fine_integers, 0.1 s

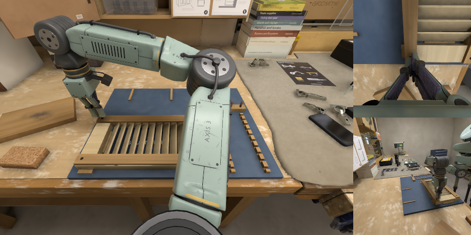R 626 272 85, 1 0 -100, -100 0 -1, 0. Base. Head 0 44. Camera 237 -1 434, 72 0 -69, 0 -100 0
62583,27228,8510,-22232,22139,-105,0,0,0,0,10,7671

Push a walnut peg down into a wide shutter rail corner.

62665,27235,7619,-22262,22168,-85,0,0,5,1,22,7669
